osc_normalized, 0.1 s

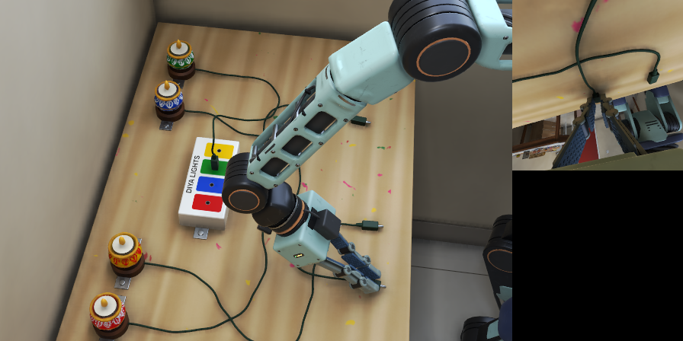R 341 249 29, -70 -11 -71, 16 -99 0, 13. Base. Camera 284 851 1106, 23 -55 -81, -92 -38 0

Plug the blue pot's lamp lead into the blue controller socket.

[0.029, -0.011, 0.074, 0.003, -0.043, 0.000, 1.00, 0.000, 0.000, 0.000]
